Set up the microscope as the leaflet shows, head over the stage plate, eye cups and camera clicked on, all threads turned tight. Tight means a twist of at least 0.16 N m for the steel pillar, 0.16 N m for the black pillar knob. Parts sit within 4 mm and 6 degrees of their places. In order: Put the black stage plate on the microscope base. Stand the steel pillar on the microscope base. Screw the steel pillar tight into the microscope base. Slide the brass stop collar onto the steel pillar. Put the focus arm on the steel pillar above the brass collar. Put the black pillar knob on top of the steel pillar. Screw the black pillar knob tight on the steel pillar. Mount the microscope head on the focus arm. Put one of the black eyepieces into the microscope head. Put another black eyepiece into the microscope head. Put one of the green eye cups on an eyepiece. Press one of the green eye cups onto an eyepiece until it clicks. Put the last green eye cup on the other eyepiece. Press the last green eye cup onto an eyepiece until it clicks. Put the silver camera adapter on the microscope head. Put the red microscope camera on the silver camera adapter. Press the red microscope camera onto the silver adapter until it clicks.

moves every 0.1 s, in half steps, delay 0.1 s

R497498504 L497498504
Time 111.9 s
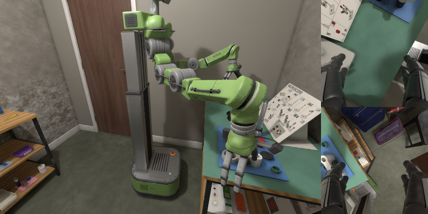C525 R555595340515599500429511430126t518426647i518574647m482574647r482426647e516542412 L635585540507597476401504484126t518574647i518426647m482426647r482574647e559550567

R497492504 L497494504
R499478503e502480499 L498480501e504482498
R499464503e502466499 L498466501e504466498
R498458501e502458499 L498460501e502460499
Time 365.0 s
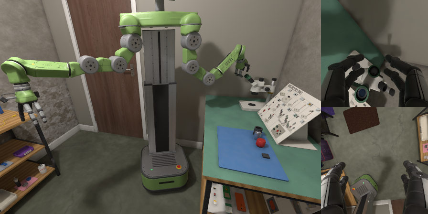C525 R333588417504599486413511549126t518426647i518574647m482574647r482426647e391531473 L670573577548576545571437532046t519531647i518469647m482468647r482531647e581572536

hold
Li500512500m500513500r500488500
Li500507500
hold
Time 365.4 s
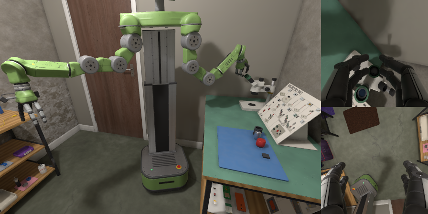C525 R333588417504599486413511549126t518426647i518574647m482574647r482426647e391531473 L670573577547576545571437532021t519517647i518480647m482480647r482519647e581572536

hold
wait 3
L503504502
L506508502
L508510498
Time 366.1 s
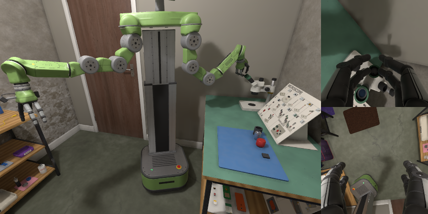C525 R333588417504599486413511549126t518426647i518574647m482574647r482426647e391531473 L671573577547576545571437532017t519516647i518484647m482484647r482517647e581572536

L511510498
L513512495m500500499r500500499
L516516491
L518520491
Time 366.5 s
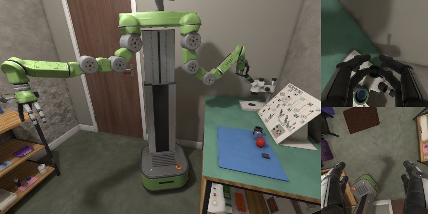C525 R332588417504599486413511549126t518426647i518574647m482574647r482426647e391531473 L671574577548575545570436532017t519516647i518484647m482483646r482516646e582573536

L520522492
Lm500501501r500500501
Lm500501503r500500503
hold
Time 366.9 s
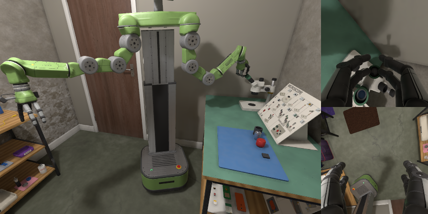C525 R332589417504599486413511549126t518426647i518574647m482574647r482426647e391531473 L672574577548575545570436532017t519516647i518484647m482483645r482517645e582573536

hold
L512516496
L506510499
L501502503
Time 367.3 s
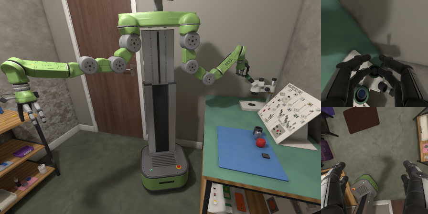C525 R332589417504599486413511549126t518426647i518574647m482574647r482426647e391532474 L671574577548575545570436532017t519516647i518484647m482484647r482516648e582573536

L495496504
L493494503m500499498r500500498
Lm500498497r500503497
Lm500499498r500500498
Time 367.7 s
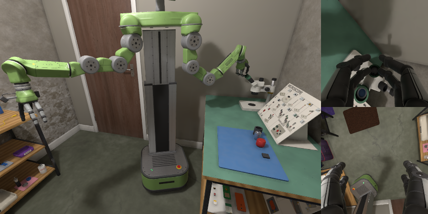C525 R333588417504599486413510549126t518426647i518574647m482574647r482426647e391531473 L671573577548576545571437532017t519516647i518484647m482484647r482516647e581573536

Lm500499500
Lm500500501r500499501
hold
L496494502t500506500i500494500m500494501r500506501
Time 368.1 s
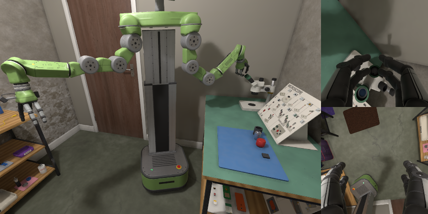C525 R332588417504599486413511549126t518426647i518574647m482574647r482426647e391531473 L670573577548576545571437532017t519516647i518484647m482483646r482516646e581572536

L482480502t500512500i500488500m500489500r500512500
L467472487t500516500i500484500m500484500r500516500
L458472466
L455484435
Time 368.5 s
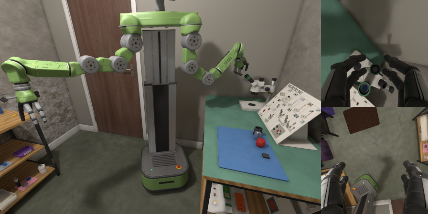C525 R333588417504599486413511549126t518426647i518574647m482574647r482426647e391531473 L667569576548576545570437532038t519528647i518473647m482474647r482527647e580572536

L454498408
L456510387
L462520379
L467528378
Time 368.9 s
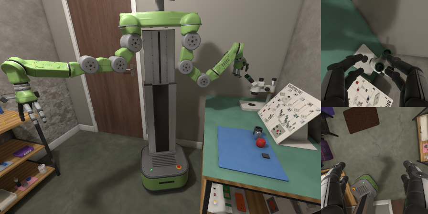C525 R332588417504599486413511549126t518426647i518574647m482574647r482426647e391531473 L656568555548575545570436532051t519533647i518467647m482466647r482533647e571574529

L469532379
L472534379
L473536380
L476538379499502502500
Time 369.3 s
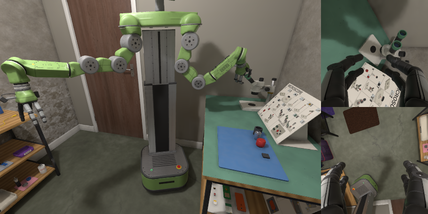C525 R332588417504599486413511549126t518426647i518574647m482574647r482426647e391531473 L649575530548575545570436532051t519533647i518467647m482466647r482533647e563575523

L476542379501504503500
L477544378506516509500
L479544379512532518500
L481544383519550525500
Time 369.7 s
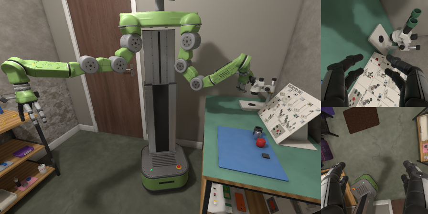C525 R332588417504599486413511549126t518426647i518574647m482574647r482426647e391531473 L644582508548575545573437527051t519533647i518467647m482466647r482533647e561576517

L483546384525566531500
L483546387528576534500
L484546392531582533500
L485548398532584531500
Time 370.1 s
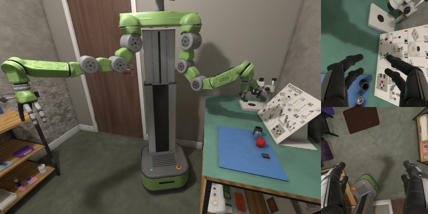C525 R332588417504599486413511549126t518426647i518574647m482574647r482426647e391531474 L640592481550578536586456476051t519533647i518467647m482466647r482533647e562574511

L487550399533584530500
L486554396534582525500
L489560393531580521500
L492564398526568518500
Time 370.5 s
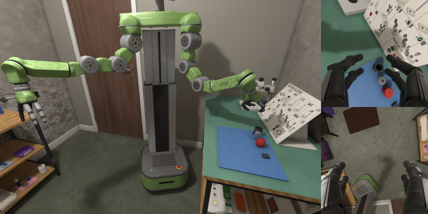C525 R332588417504599486413511549126t518426647i518574647m482574647r482426647e391531474 L637603459553581527562485423051t519534647i518467647m482466647r482533647e562574505

L495566412518550512500
L501562435510532507500
L506554460505518503500
L507538483
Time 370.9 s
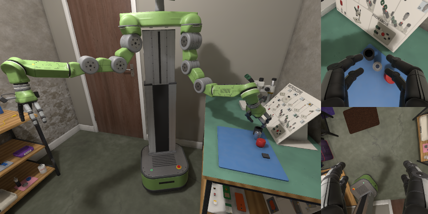C525 R332588417504599486413511549126t518426647i518574647m482574647r482426647e391531474 L636616443554582522537500407051t519534647i518467647m482466647r482533647e564573496

L503518495497504501500
hold
hold
hold
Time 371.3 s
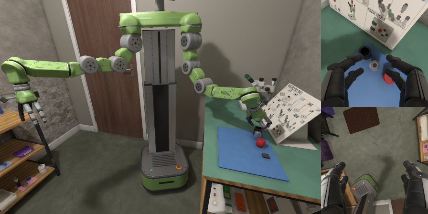C525 R332588417504599486413511549126t518426647i518574647m482574647r482426647e391531474 L637619441554582520534500406051t519534647i518467647m482466647r482533647e565574495

hold
hold
L504500501
hold
hold
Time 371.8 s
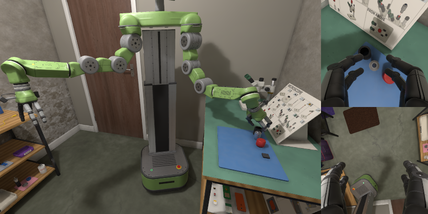C525 R332588417504599486413511549126t518426647i518574647m482574647r482426647e391531474 L637619441554582520534500406051t519534647i518467647m482466647r482533647e565574495

hold
L504516505500502500500m500501500
L508532506
L512542508
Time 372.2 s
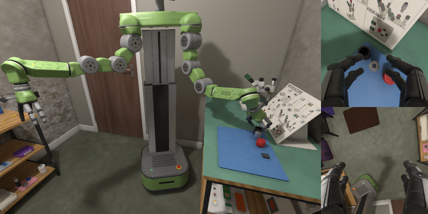C525 R332588417504599486413511549126t518426647i518574647m482574647r482426647e391531474 L637621441554582519534500406051t519534647i518467647m482467647r482533647e565574495

L513542506
L513538506
L511528505
L507520505
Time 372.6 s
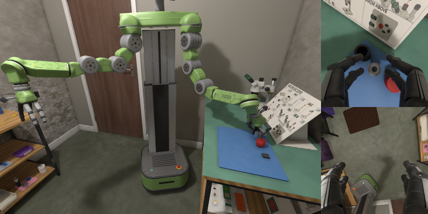C525 R333588417504599486413511549126t518426647i518574647m482574647r482426647e391531474 L639629442554582520534500406051t519534647i518467647m482467647r482533647e566576496

L504512505
L503506502
hold
hold
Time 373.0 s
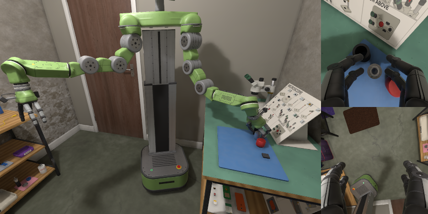C525 R332588417504599486413511549126t518426647i518574647m482574647r482426647e391531474 L640632442554582519534500406051t519534647i518467647m482467647r482533647e566576496

hold
Lt500494500i500506500m500506500r500494500
Lt500489500i500512500m500511500r500489500
Lt500488500i500513500m500512500r500488500
Lt500496499i500506499m500506499r500494499
Lt500485495i500521492m500522492r500478492
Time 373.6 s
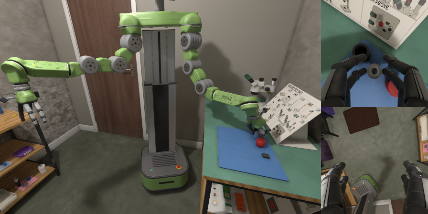C525 R332588417504599486413511549126t518426647i518574647m482574647r482426647e391531474 L640632442554582519534500406032t519524647i518476647m482476647r482524647e566576496

Lt500476489i500534482m500536482r500464482
Lt500475487i500535480m500540478r500460478
Lt500489495i500516492m500535482r500464482
Lt500496498i500505498m500527488r500472488
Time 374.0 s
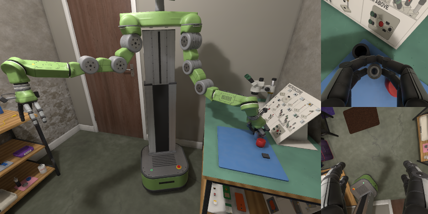C525 R332588417504599486413511549126t518426647i518574647m482574647r482426647e391531474 L640632442554582519534500406000t519508641i518498638m482479646r482522646e566576496

L501494503t500503502i500496503m500518494r500482494
L501478503t500512505i500482508m500503501r500497501
L502456504r500496501
L507432515m500505501
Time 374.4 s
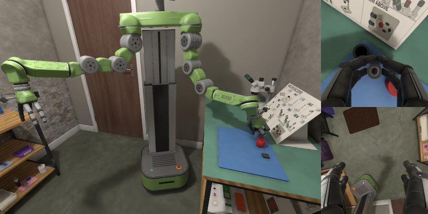C525 R333588417504599486413511549126t518426647i518574647m482574647r482426647e391531474 L640630442554582519534500406004t519513644i518492642m482478647r482523647e566576496

L514412529t500502501m500506499r500493499
L524400550501498498500m500507499
L533396569501496498500m500508498r500492498
L541402582500494500500t500499500i500501500r500492498e513488523
